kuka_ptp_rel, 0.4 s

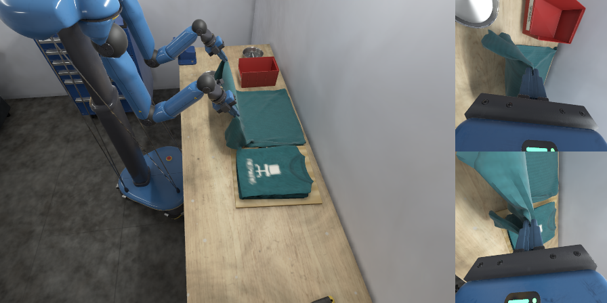R joints 7 2 129 4 -96 85, 522 -252 1143, 58 0 -81, 81 0 58, 3. L joints -8 3 128 -4 -96 -84, 525 171 1142, 58 0 -82, 82 0 58, 2. Torso joints 842. Base. Camera 349 -1059 1991, 10 58 -81, 99 -14 3

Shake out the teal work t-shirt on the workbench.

R: PTP_REL {A1 0.38, A2 -6.01, A3 0.87, A4 -0.30, A5 0.95, A6 -0.84}
R: GRIP(2.7)
L: PTP_REL {A1 -0.87, A2 -6.22, A3 1.14, A4 -0.19, A5 1.24, A6 1.54}
L: GRIP(0.0)
